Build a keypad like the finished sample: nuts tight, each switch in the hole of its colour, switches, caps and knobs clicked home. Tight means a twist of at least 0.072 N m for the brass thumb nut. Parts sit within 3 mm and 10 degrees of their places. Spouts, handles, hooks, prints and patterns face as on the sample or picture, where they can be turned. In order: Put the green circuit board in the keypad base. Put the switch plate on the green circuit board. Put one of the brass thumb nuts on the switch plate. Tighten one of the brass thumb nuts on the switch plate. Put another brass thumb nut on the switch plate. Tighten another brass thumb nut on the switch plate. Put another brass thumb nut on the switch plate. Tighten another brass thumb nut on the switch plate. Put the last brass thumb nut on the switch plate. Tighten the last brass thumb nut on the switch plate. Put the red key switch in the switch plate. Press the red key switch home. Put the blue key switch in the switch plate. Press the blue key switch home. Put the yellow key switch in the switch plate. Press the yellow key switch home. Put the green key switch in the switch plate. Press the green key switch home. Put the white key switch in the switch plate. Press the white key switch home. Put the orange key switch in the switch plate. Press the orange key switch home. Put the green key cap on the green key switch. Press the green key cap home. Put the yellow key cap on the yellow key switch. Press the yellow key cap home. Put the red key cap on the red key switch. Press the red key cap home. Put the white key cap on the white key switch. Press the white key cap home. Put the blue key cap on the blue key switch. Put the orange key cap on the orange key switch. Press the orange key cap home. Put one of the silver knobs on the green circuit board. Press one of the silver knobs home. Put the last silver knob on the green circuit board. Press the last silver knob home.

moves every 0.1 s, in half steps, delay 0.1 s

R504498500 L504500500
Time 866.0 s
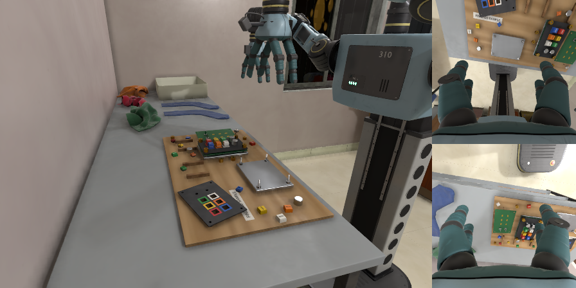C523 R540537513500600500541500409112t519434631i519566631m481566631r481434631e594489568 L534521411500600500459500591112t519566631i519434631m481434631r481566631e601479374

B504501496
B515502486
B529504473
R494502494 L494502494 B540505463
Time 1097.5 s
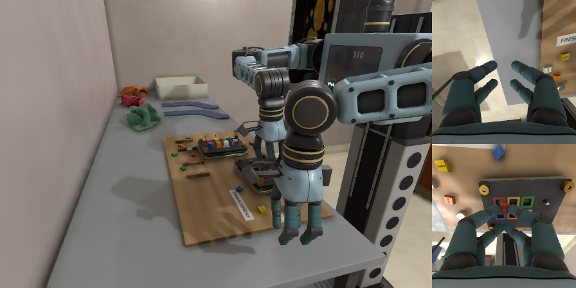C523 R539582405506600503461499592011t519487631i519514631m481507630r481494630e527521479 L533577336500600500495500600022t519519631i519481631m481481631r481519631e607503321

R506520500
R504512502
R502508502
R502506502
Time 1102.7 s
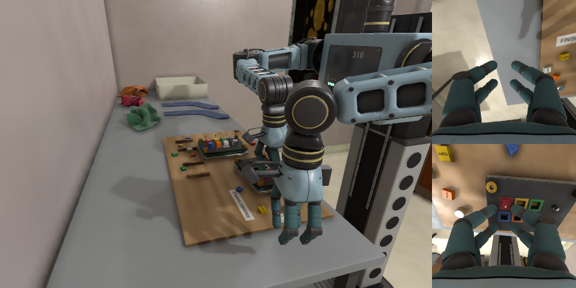C523 R541583403507600503458500591022t519481631i519519631m481519631r481481631e528522476 L533577336500600500495500600022t519519631i519481631m481481631r481519631e607503321

R509508483
R505514492
R502518500
R502518502
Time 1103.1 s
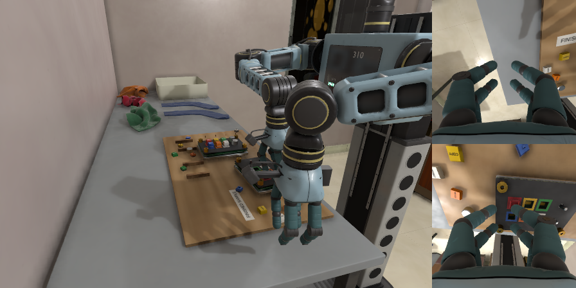C523 R542584400506600503459500591022t519481631i519520631m481519631r481481631e529522474 L533577336500600500495500600022t519519631i519481631m481481631r481519631e607503321

R502520502i500499500
R502522500
Ri500500502
hold
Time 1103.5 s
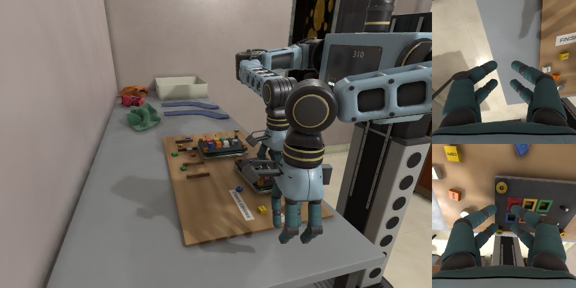C523 R542585400505600503459499591021t519481631i519519629m481519631r481481631e529522473 L534576337499600500495500600022t519519631i519481631m481481631r481519631e606503321

Ri500500503
R502518500498500496500i500500504
hold
Ri500500504
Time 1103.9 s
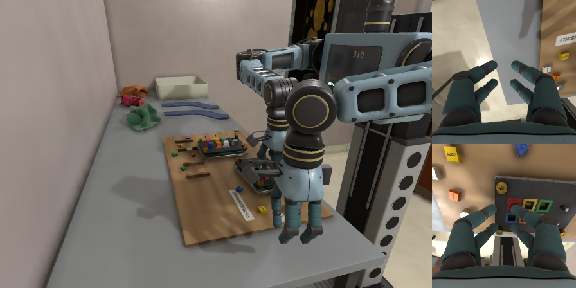C523 R542585400504600503459499591022t519481631i519519630m481519631r481481631e529522473 L534577337499600500495500600022t519519631i519481631m481481631r481519631e606503321

hold
R502510500i500499504
R502496500
R496486504500504494500 L499500508500494500500
R489482513500512494500 L497498520500482498500
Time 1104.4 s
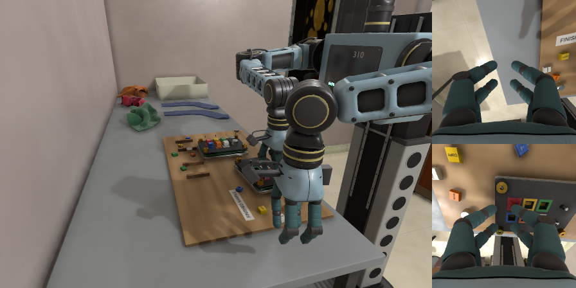C523 R542584400504600503459499591022t519481631i519519633m481519631r481481631e529522474 L533577336500600500495500600022t519519631i519481631m481481631r481519631e606504321

R474480528500528494500 L493496543500464498500
R459482545500544494500i500500498 L489496565500444498500
R440486561499560492500 L484496585500424498500
R427490570501572490500 L477498600502408498500e440480526
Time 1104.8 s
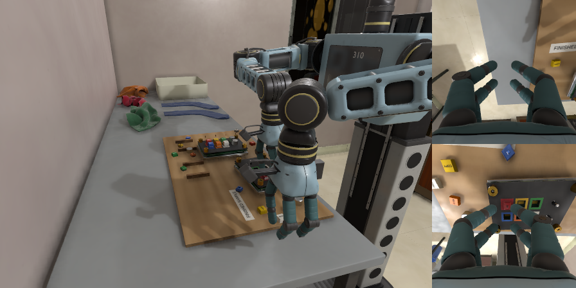C523 R537581404508600502475500597021t519481631i519518633m481519631r481481631e526521481 L532576343501600500473500596022t519519631i519481631m481481631r481519631e602502322

R417492574501580490500 L474500606502400498500e432478533
R412494579501584490500i500500499 L470500608502394498500e431478537
R410496581499584490500 L470498608502392498500e431482541
R410498581497584490500 L468498607504392498500e431486545
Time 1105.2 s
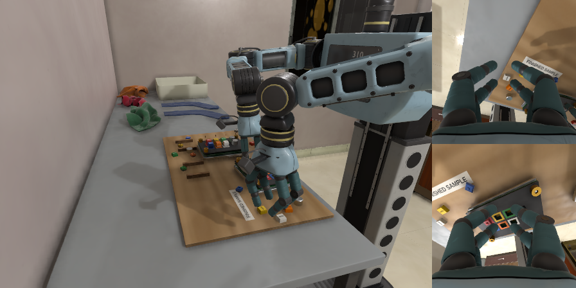C523 R523580416514599497520500598021t519481631i519518631m481519631r481481631e524522496 L527577360502600501425500567022t519519631i519481631m481481631r481519631e591498328

R408498583495584490500 L468500605504392500500e433486549
R406498583495584492500 L465502603504392500500e436486553
R406498585493584492500 L465504599504392500500
R406498585493584492500 L465508595504392500500
